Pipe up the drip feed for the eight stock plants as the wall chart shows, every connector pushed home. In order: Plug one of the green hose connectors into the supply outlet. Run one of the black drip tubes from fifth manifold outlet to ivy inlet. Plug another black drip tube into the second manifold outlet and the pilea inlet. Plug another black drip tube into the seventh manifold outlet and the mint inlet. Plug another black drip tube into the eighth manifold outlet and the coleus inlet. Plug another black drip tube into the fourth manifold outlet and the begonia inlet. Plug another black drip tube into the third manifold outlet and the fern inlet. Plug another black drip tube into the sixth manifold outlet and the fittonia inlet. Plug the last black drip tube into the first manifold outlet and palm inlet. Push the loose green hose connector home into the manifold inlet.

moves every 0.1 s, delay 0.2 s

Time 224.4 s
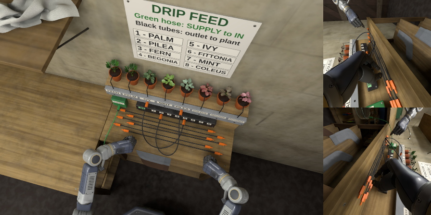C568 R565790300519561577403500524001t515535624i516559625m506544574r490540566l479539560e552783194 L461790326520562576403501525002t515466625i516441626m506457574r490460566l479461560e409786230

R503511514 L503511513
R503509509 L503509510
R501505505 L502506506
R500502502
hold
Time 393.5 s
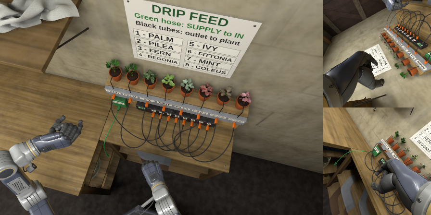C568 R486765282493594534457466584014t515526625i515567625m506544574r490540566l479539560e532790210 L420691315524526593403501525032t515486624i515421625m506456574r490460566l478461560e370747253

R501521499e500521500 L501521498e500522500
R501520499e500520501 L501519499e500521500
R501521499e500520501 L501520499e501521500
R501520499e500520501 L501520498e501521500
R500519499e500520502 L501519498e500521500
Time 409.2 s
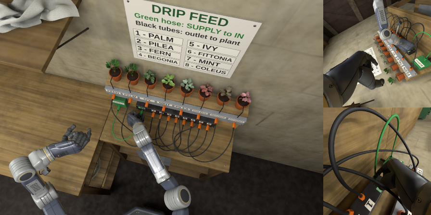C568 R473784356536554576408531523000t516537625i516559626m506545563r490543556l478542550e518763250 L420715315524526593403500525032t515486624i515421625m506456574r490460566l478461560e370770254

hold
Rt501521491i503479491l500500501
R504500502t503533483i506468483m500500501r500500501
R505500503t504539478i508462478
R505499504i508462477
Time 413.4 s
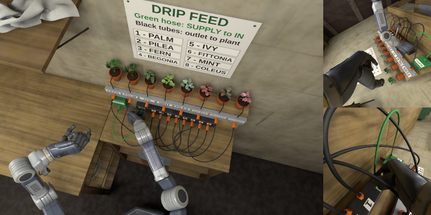C568 R474784358535555576407530521000t522539624i516559625m506545562r490543555l478542550e515760250 L420715314524526594403501525032t515486624i515421625m506456574r490460566l478461560e370770254

R501499497e505500501
R501499496
R501498496
hold
hold
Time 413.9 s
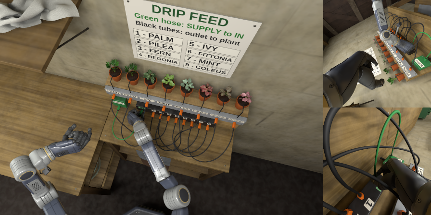C568 R474784358536554576407531522000t520539624i516560625m506545562r490543555l478542550e518761250 L421716315524526593403501525032t515486624i515421625m506456574r490460566l478461560e370770254

hold
Rt501529485i506469485
Rt500511496i502489496
R501499498t500499500i500501500
Rt500498500i500502500
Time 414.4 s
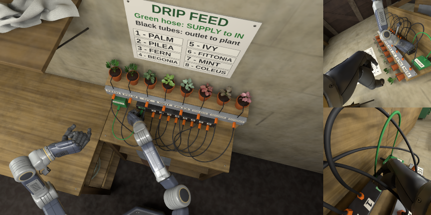C568 R473784357536554576408531523000t520539624i516560625m506545562r490543555l478542550e518761250 L420715315524526593403501525032t515486624i515421625m506456574r490460566l478461560e370770254

Rt500497500i500503500
Rt500497500i500503500
Rt498492500i500505500m500499505r500498504l500498503
Rt497493500i500502500m500499504r500499503l500499503
Rt496495500m500499507r500498507l501498506
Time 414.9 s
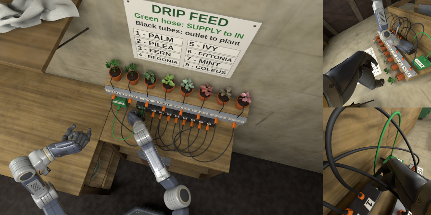C568 R474784357537554576408531523005t520534624i516564626m506545563r490543556l478542551e518761250 L420715315524526593403500525032t515486624i515421625m506456574r490460566l478461560e370770254

R500499498501500502500r500499504l500499503
R500500497502501508500i499499500
R500502496502502512500m500500502r500500502l500500502
R500501497501501508500m500500502
Rm500500502r500500502
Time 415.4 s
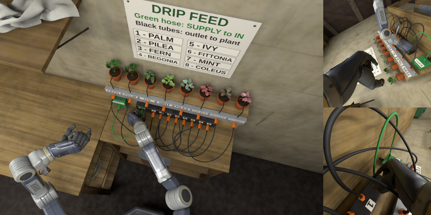C568 R473784357533556576406523524012t516528624i515566626m506543570r490540562l478539556e520763250 L420715315524526593403501525032t515486624i515421625m506456574r490460566l478461560e370770254

Rm500500502r500500502l500500502
Rt499501500i500497500m500501503r500500502
Rt500505500i501494500
Rt500505500i501493500l501500501
Rt500504500i501493500
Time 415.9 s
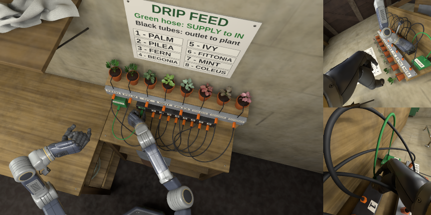C568 R473784357531557576405519525011t515529624i515564626m507543574r490540565l478539559e522765249 L420715315524526593403501525032t515486624i515421625m506456574r490460566l478461560e370770254

Rt500504500i501494500
Rt500499500i501493500
Rt500505499i501494498m500500499l500500499
Rt501512496i502488495m500500497r500500497l500500497
Rt502519493i503484492
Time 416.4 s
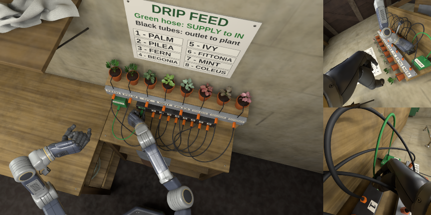C568 R473784356531557576405519525004t515531625i516556627m507544574r490540566l479539560e522765249 L420715315524526593403501525032t515486624i515421625m506456574r490460566l478461560e370770254

Rm500500497r500500497l501500497
Rt502520494i503481493m500500497r500500497l501501498
Rt501518494i502480492m500500497l501500498
Rm500500497r499500497l500500498
hold
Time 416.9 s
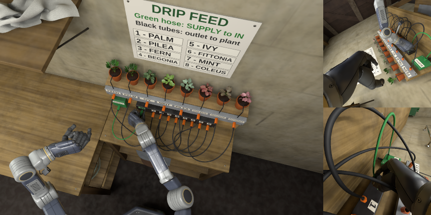C568 R473784357531557576405519525000t516535624i520557627m507544570r491540562l479540556e522765249 L420715315524526593403500525032t515486624i515421625m506456574r490460566l478461560e370770254

Rt503517495m500500497r500500497l500500498
hold
Rt504518494m500500497r500501498l500501498
hold
R501499500m500501497
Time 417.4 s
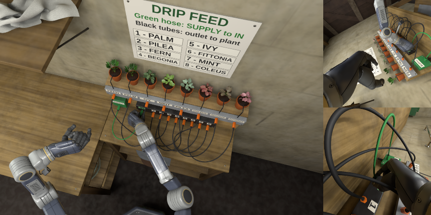C568 R473784356531557576405519525001t515534624i516556626m507544566r490540558l479540553e522765249 L420715315524526593403501525032t515486624i515421625m506456574r490460566l478461560e370770254

R501499501r500501499l500501499
hold
hold
R502499500i503481493r499501499
R503499500t503529488i505472486m500500501r499501500
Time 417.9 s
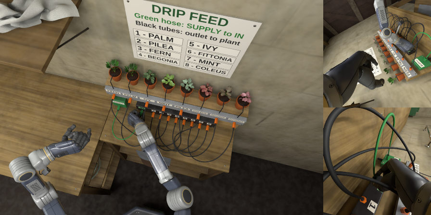C568 R473784357531557576405519525002t516534625i516556626m507545563r490542557l478541551e521765249 L420715315524526593403500525032t515486624i515421625m506456574r490460566l478461560e370770254

R504499502t505540479i508461476
R505500504t506541478i509460475r500501500
R506499505i509460474
R507500506m500500499
R508500507
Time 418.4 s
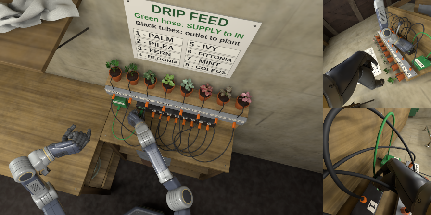C568 R473784357531557576405519524000t517535624i516556626m507545564r490543556l478541551e521764250 L420715314524526594403501525032t515486624i515421625m506456574r490460566l478461560e370770254

R509500509
R510500511
R511501512502501500500
R511501511
hold
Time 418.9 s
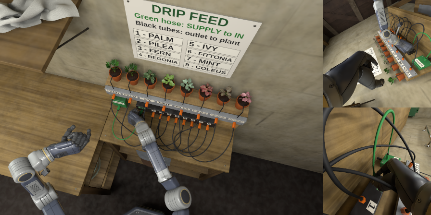C568 R473784358530557576405518524000t521535624i516555626m507545563r490543556l478541551e519763250 L420715314524526594403500525032t515486624i515421625m506456574r490460566l478461560e370770254

R511502509
hold
R510502508
R506501505
R502499501
R501499498
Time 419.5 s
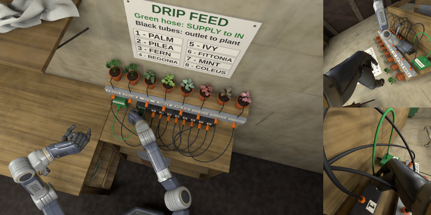C568 R473783359530557577405518524000t523535624i516555626m507545563r490543556l478541551e519763250 L420715314524526594403501525032t515486624i515421625m506456574r490460566l478461560e370770254

R500499496
hold
hold
hold
hold
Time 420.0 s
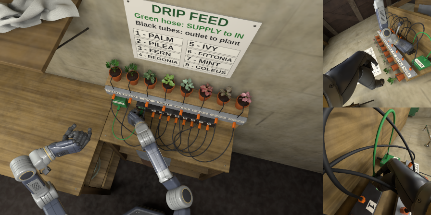C568 R473784358531556577405518525000t522535624i516555626m507545563r490543556l478541551e521764250 L420715315524526593403501525032t515486624i515421625m506456574r490460566l478461560e370770254

Rt499522492i504478490
R501499499t501500500i500499500
Rt500499500i500502500
Rt500498500i499503500
Rt499498499i499503499
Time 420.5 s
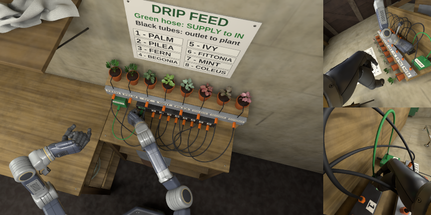C568 R473783358531556577405518525004t522532625i516557626m507545563r490543556l478541551e520764250 L420715315524526593403500525032t515486624i515421625m506456574r490460566l478461560e370770254

Rt498494499i499509499m500500502r500499502l500499501
Rt495494500i499508500m500497504r500498504l500499504
Rt494496500m500499505r500499503l500499503
R501499498501500501500t496501500i500501500m500498505r500499507l501499505
R501500497503501506500t497502500m499500506r500499505l501499504
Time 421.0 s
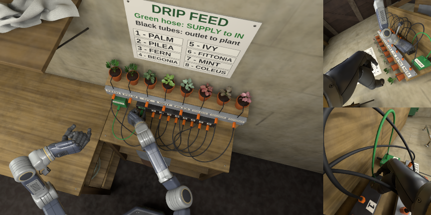C568 R473783358531556577405518525013t519526624i515565626m507543566r490541559l478540554e520764250 L420715315524526593403501525032t515486624i515421625m506456574r490460566l478461560e370770254

R502502495504502511500r500499505l501499504
R502502495505502513500m500501504
R502501496504501511500m500500502
R501500496502501506500m500501502l500500501
R500499498501500502500
